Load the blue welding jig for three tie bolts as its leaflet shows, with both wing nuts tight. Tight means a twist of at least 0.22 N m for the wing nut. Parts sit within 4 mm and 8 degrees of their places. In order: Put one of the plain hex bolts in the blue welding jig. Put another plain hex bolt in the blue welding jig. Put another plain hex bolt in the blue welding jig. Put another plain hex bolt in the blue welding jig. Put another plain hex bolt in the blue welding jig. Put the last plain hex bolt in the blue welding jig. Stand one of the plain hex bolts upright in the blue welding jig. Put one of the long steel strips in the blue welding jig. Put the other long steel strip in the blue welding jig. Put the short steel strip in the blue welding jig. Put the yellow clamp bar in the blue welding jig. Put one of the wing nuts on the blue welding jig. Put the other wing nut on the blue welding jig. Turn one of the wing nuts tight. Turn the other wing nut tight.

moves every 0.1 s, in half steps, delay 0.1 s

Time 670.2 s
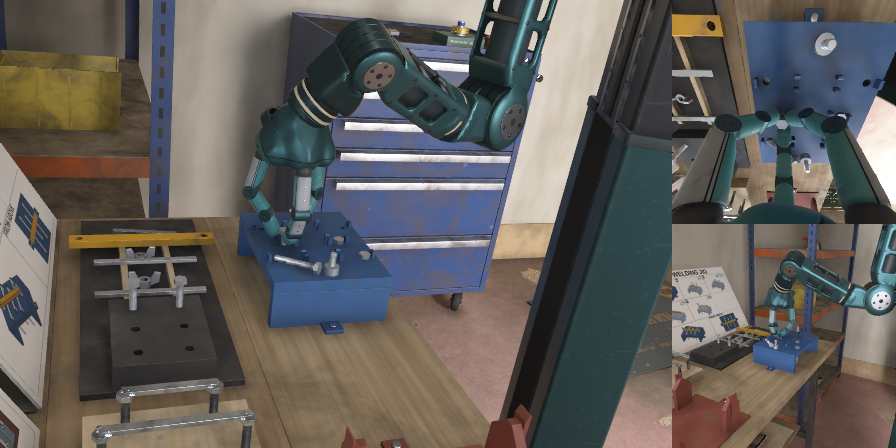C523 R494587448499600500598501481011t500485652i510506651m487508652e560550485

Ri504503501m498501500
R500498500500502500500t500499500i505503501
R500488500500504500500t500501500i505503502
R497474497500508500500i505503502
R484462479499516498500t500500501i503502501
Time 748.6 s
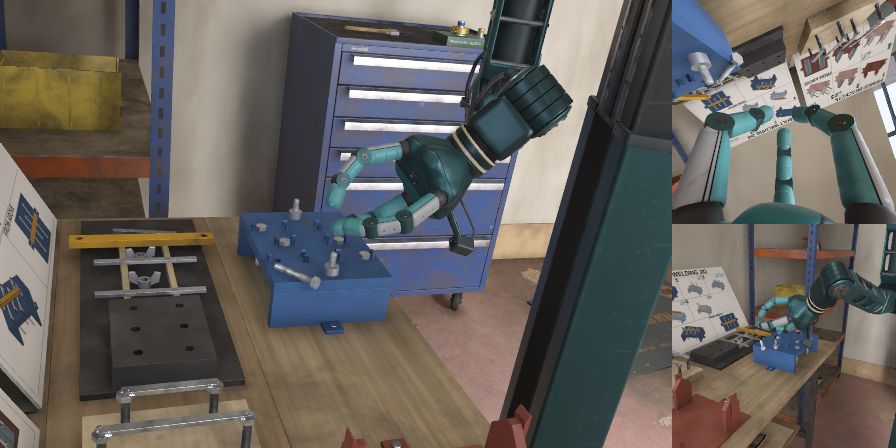C523 R511567418416533456501421439024t500476652i516509652m484509651e567550497

R505510496460546503500t500505500i497498499m502499500
R506518495461548504500t500501500i501501500m499501501
R506520495464550505500i500500499m501500500
R503520495467552505500t500501501i502501501m498501501
R500518494468552506500
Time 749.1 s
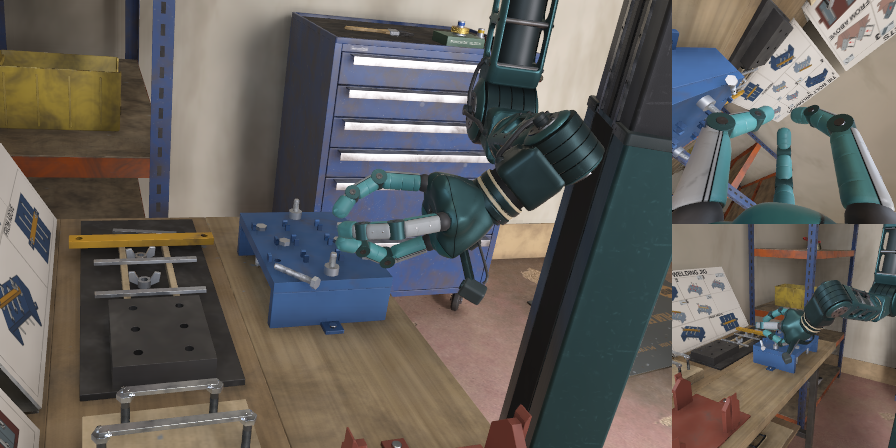C523 R512571418402518489485405474022t500478652i516509652m484509652e566550487

R499518496468552506500t500502500
R500518497470552508500
R499518496474552510500
R499516496481550511500
R497514497488544511500
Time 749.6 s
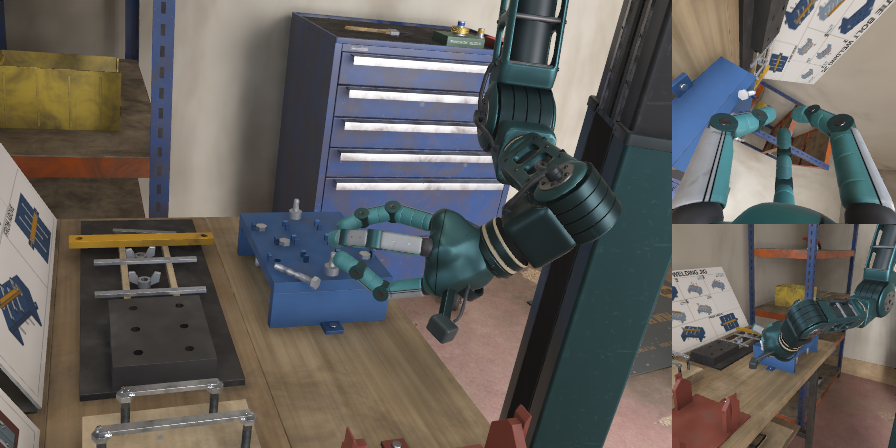C523 R512576418406512533490401507023t500480652i517510653m483510653e565547469

R499516498498530507500
R500518500508518503500
R500516500514508501500
R500512500516502500500
R500518500
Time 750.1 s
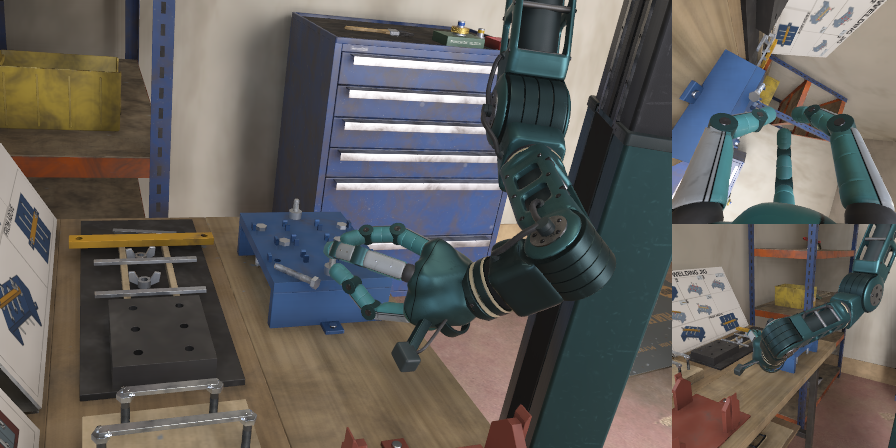C523 R512580418415504552497400504023t500480652i517510653m483510653e564542453

R500526500
R500530500
R500530500
R500526500
R502520499
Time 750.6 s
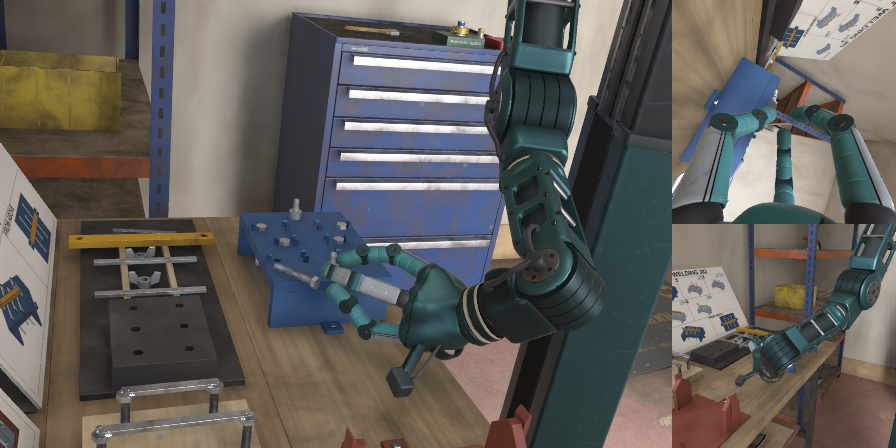C523 R512587418415503552497400502023t500480652i517510653m483510653e564540449

R500518500
R500514500
R500510500
R500508500
hold
